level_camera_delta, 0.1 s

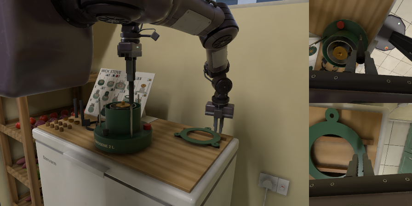R 283 338 854, 7 99 15, 91 0 -41, 10. L -83 104 756, 0 100 0, -25 0 -97, 16. Base. Camera 407, 0 25 97, 100 -2 0

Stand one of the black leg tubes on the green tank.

R500500500500500500501 L500503499500500500494 B500500500
